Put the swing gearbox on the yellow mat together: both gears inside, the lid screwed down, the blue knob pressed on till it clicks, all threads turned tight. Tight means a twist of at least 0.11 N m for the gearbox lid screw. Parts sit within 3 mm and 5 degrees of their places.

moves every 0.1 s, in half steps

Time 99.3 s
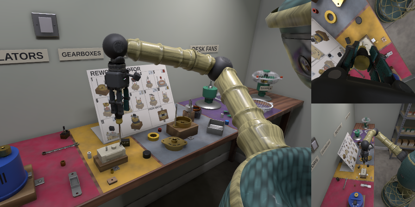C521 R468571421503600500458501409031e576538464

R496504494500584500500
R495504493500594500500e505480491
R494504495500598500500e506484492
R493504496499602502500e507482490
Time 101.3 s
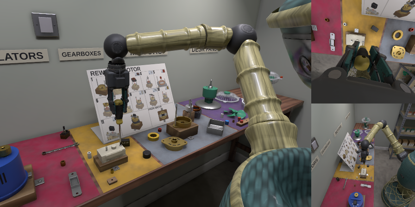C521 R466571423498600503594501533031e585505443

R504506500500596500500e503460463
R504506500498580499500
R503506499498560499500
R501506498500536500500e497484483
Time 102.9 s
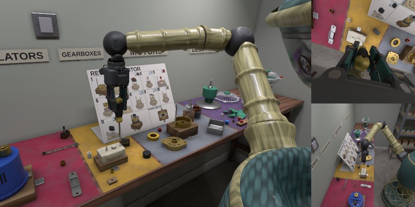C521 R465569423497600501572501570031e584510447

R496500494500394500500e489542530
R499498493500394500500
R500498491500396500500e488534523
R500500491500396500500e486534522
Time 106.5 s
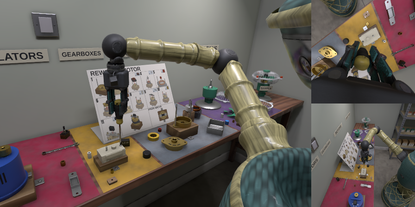C521 R466571420500600498406501533031e578529459

R492504503500608500500
R492504503500608500500e509472487
R494504504499608502500
R497504505499608502500e513474484
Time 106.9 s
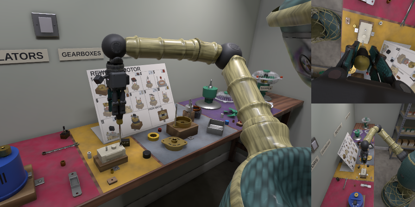C521 R465571420499600498460501592031e580523456

R497504505499608502500
R497504505500608500500e510468480
R499506506500608500500
R502506505499608502500e512466477
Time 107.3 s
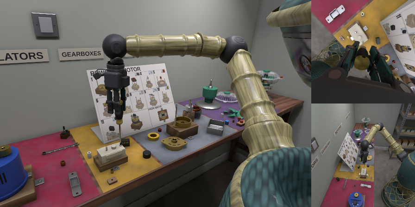C521 R465571422498600500540501592031e582515451

R504506505499608502500
R503506504500606500500e508462471
R504506502498606499500
R504506502500602500500e506460467
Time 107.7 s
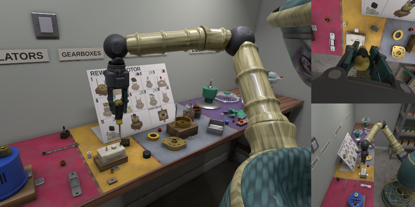C521 R466571423498600502594501533031e584506444

R504506500500596500500
R504506500500580500500e503466468
R503506499500560500500
R501506498500536500500
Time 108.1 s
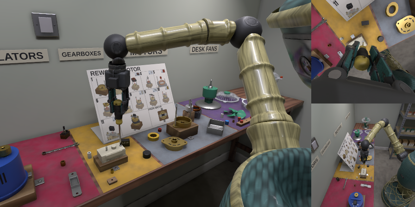C521 R467571423499600503596501473031e585499438

R501506498500514500500
hold
hold
R500498500
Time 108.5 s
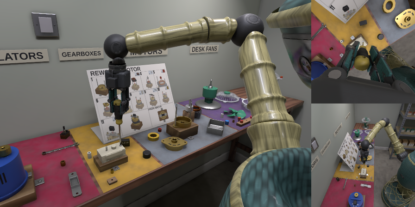C521 R467571423499600503594501466031e585498436

R498490499500496500500
R498486499500480500500e500512513
R496490498500458500500e499524524
R496496500500432500500e496532529
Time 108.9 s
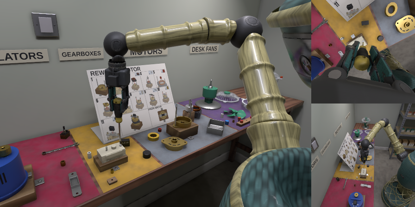C521 R467569423499600503598501482031e585500439

R494498499500414500500
R493500496500402500500e492544538
R494500495500394500500e491548540
R495500497500392500500e489544535
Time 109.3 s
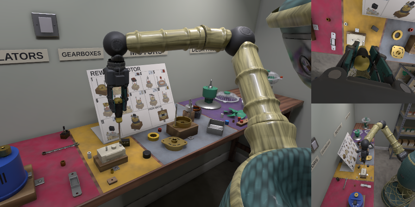C521 R465569423498600501585501552031e584509447

R496498495500396500500
R497498492500396500500e487536525
R498500490500396500500
R499502493500396500500e486536522
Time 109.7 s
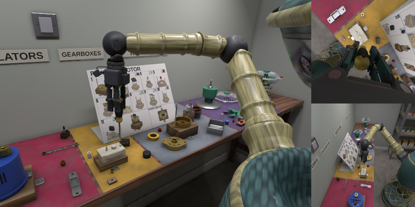C521 R465569422497600499521501598031e582517452

R499500493500396500500
R501500494501396498500e487532520
R502498492501396498500
R504500493500396500500e489530517
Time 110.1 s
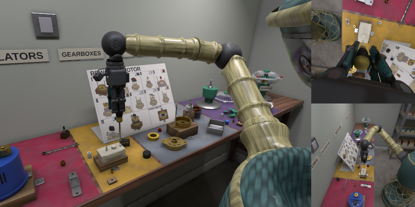C521 R465569420499600498445501583031e579524457

R505500494500396500500e492532516
R506500496500396500500e493528514
R506500496500396500500
R506500496500396500500e491526513
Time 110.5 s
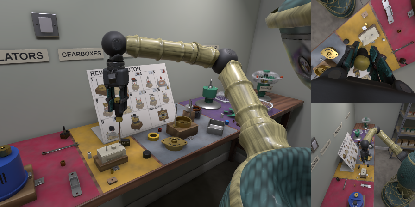C521 R466569420501600498402501519031e578530460

R507498499501394498500
R505500503500394500500
R505500503500396500500e494526512
R505500503500398500500
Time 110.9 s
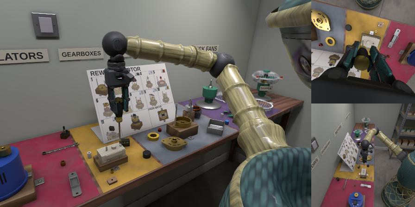C521 R468569420502600499418501442031e576536463

R503498504500402500500e493524510
R503498504500410500500
R501500503501430498500
R502498501500452500500
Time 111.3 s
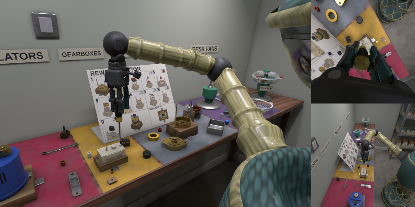C521 R468569421503600500471501404031e575540464

R500500500500476500500
R500500500502492501500
hold
hold
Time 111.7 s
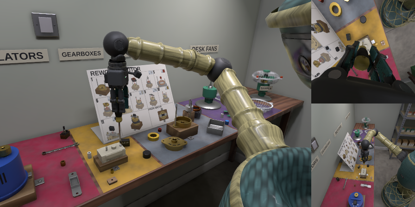C521 R468569421502600501482502402031e575540464

R500506496500510500500
R498512495500522500500e499506502
R498512495498536499500
R500510496498550499500
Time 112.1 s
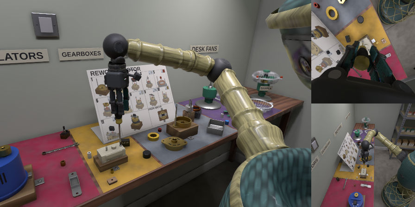C521 R468571421503600501467502406031e575540464

R498504495497570501500
R496504494497588501500e505488496
R495504493497600501500
R492504494497604501500e506480492
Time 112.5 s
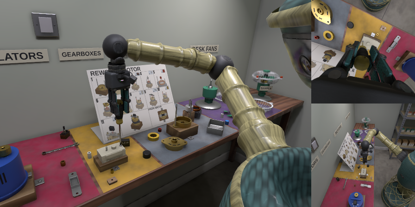C521 R468571420502600499417501444031e576536463

R494504495499604502500e506482492
R493504496497606501500e509482491
R492504498497606501500e510480489
R491504500497604501500e510478489
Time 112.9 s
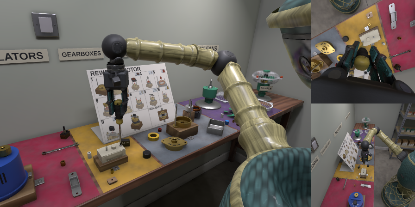C521 R466571420501600498402501521031e577531460

R493504501499602502500e512478490
R493504501499598502500
R495504502499594502500e510480489
R495504504499588502500
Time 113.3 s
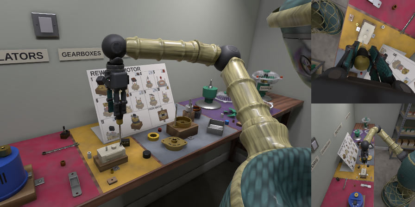C521 R465571420499600499442501582031e579526458

R495504504499582502500
R501500498500490500500e499504502
R500500496
hold
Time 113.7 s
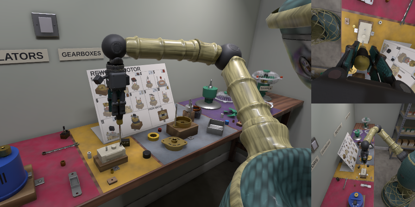C521 R465571420499600499453501588031e579525457

hold
hold
R500502500500506500500
R499504502500514500500
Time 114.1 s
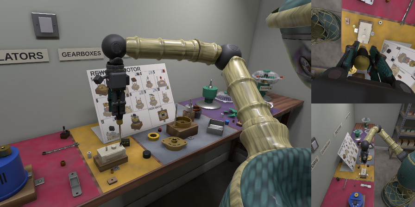C521 R465571420499600499454501589031e580524457

R499504502500518500500
R497504501500520500500
R497504501500520500500
R499504502499518502500
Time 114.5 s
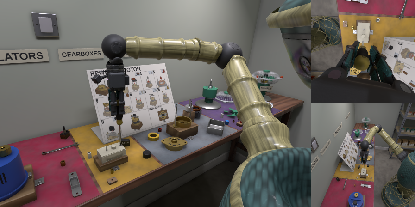C521 R465571421499600499467501594031e580523456

R499504502499518502500
R498500499500496500500
hold
hold
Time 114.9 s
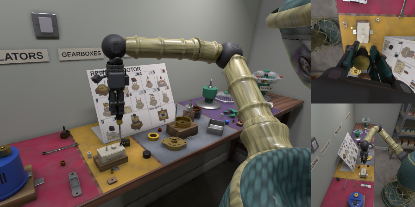C521 R465571421499600499467501594031e580523456

hold
hold
R498492499500502500500
R496484500500504500500
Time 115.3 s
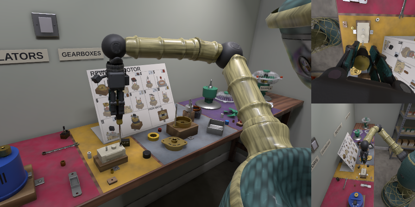C521 R465571421499600498468501595031e580522456

R482476500500518504500
R465476502500534509500e488486492
R447486507499554515500e481484488
R435500509499572520500e480476483
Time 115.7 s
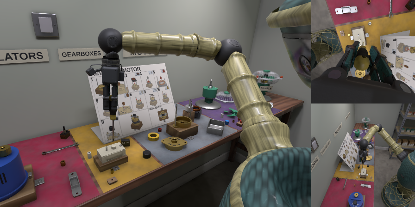C521 R457567422492600499493500600031e577519453

R433510508503582521500e477468475
R436512508506586523500e473460469
R440514508510586521500e468452461
R446514509512584520500e457444451
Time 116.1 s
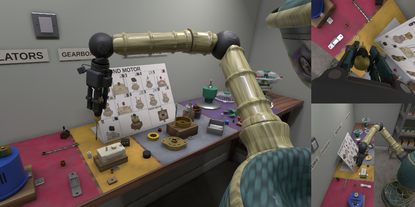C521 R443570424481597513554500584031e570510447

R449514508516584517500e444440438
R449514508518586514500e426438424
R449516508521586511500e408440413
R449518508522588509500e393448405
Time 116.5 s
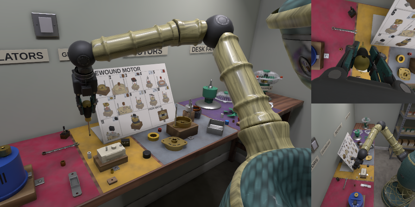C521 R432573427487592537594500534031e555498431

R451520509522588505500e378462400
R451522509523588498500e365484400
R448526509525588495500e353510405
R446532509524586492500e351536413
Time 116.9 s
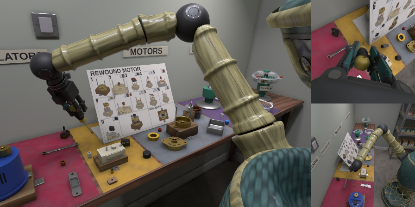C521 R421578429518584551595499468031e525494411

R450542506521582490500e356560429
R453550503517574488500
R462554499513554491500e395566442
R471552492508536493500e418548436
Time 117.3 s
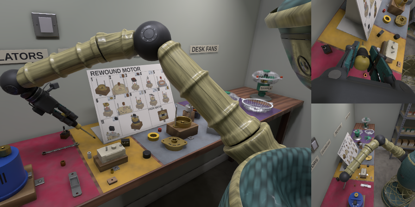C521 R411588430551576541564500423031e497509397

R475538483504518497500e443530444
R472530479e463524463
R471530478498500504500e475522483
R471532478496500507500e480522495
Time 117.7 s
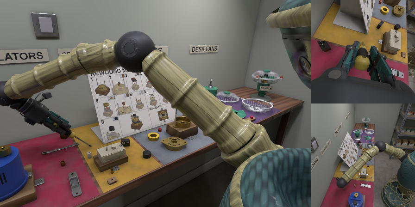C521 R405596426554575538557500418032e487516389

R467534477493498510500e487520503
R466544474487498516500e495516513
R471542478486500520500e502508519
R476542481488500519500e501510521
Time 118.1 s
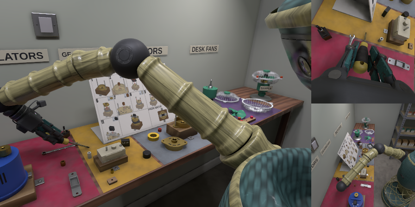C521 R398604421548581534557500418032e484520389

R477546484489500517500
R477550484487500516500
R484548487488500514500
R489546490492498512500
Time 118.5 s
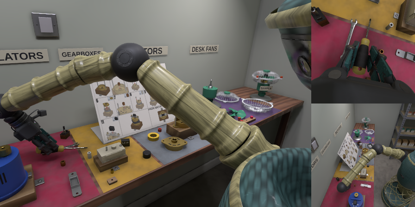C521 R393615418539588527557500418032e483523393

R492540494
R493532496497500505500e498512513
R496522498
R500510500
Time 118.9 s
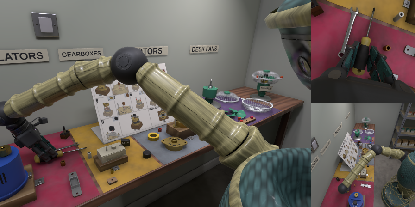C521 R392622417536590526557501418032e482526394

hold
hold
R500502500500500500512
hold
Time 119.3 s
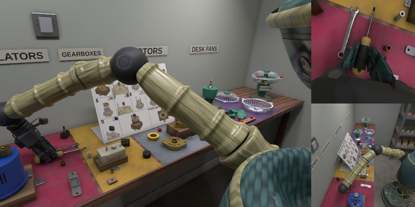C521 R392622417536590526557501418032e482526394

hold
hold
hold
hold
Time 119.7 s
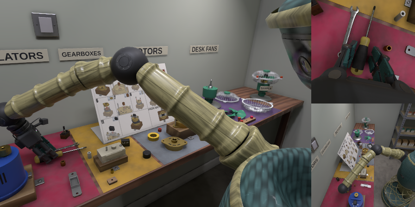C521 R392623417536590526557501418044e482526395

hold
R500494500
R501488498
R501478498
R500466500
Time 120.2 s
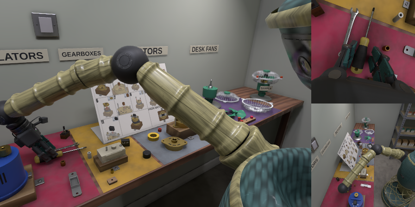C521 R392620417536590526557501418044e483525394

R500448500e512482499
R501436498e516476499
R505426496e518470496
R507420495
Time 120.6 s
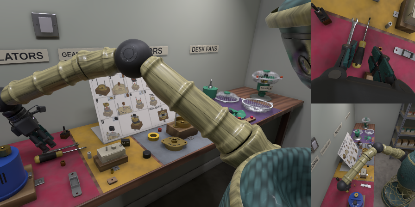C521 R392607417535590526557501418044e486519393

R513420491
R518418487
R525420481e533458492
R531422478e538456497
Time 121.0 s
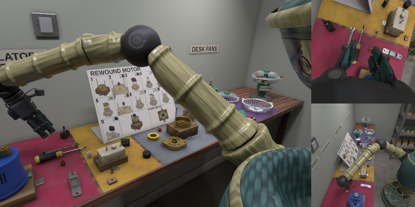C521 R396589414535590526557501418044e492510391

R538426474
R541432472
R540444471
R531458478
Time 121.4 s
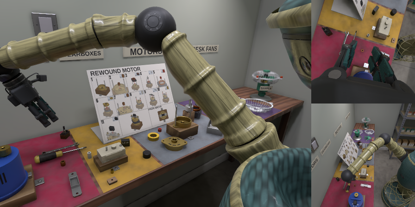C521 R404574407535590526558501418044e502499388

R522474487e522480500
R513484491
R507492495
hold
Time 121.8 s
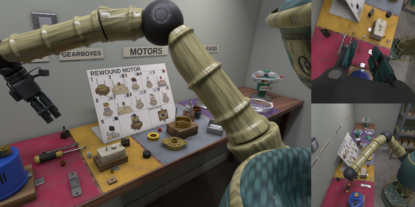C521 R408570405535590526557501418044e505495387

hold
hold
hold
hold
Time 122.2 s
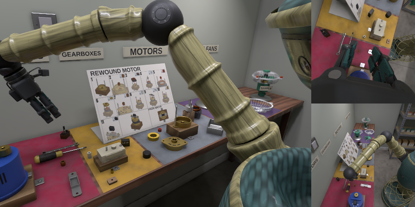C521 R408570405536590526557501418044e505495387

B500500497
B500500490
R500500500 B500500479
R501500503 B500500468
